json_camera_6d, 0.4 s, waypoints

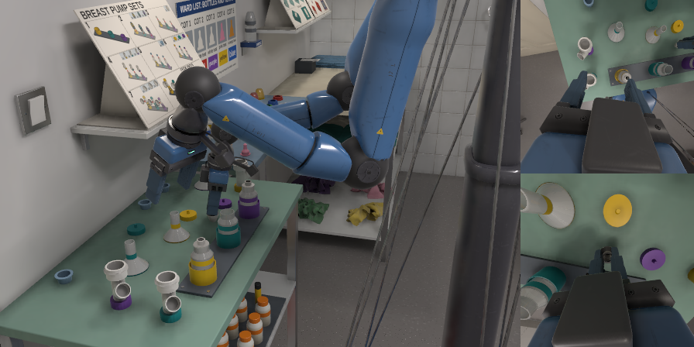R -129 94 1406, -18 91 36, -9 -38 92, 17. L -174 27 992, -32 74 59, 61 -32 73, 70. Base. Camera 1485, -2 -92 -39
{"right": {"position": [-0.129, 0.094, 1.406], "rotation": [-0.979, -0.137, -0.152, -0.089, -0.381, 0.920], "gripper": 0.017}, "left": {"position": [-0.174, 0.027, 0.992], "rotation": [-0.728, -0.588, 0.353, 0.609, -0.317, 0.727], "gripper": 0.070}, "base": [0.000, 0.000, 0.000]}

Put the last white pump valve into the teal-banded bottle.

{"right": {"position": [-0.120, 0.050, 1.365], "rotation": [-0.979, -0.138, -0.152, -0.089, -0.381, 0.920], "gripper": 0.012}, "left": {"position": [-0.174, 0.027, 0.991], "rotation": [-0.728, -0.588, 0.353, 0.609, -0.317, 0.727], "gripper": 0.070}, "base": [0.000, 0.000, 0.000]}
